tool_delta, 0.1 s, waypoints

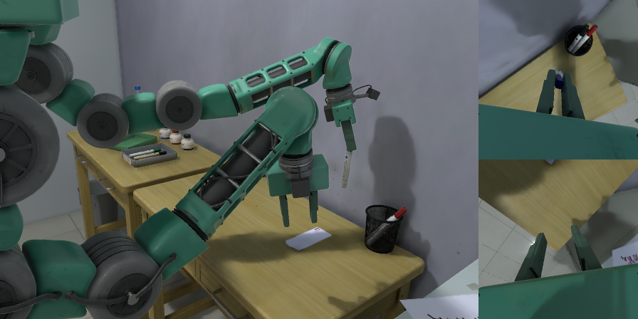R 131 390 691, 15 97 18, 99 -16 4, 45. L 298 321 943, 32 95 0, -19 6 -98, 13. Base. Camera 1287, 1 35 94, 100 -2 0

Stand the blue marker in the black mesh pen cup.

R501500500500500500500 L500500499500500500487 B500499471
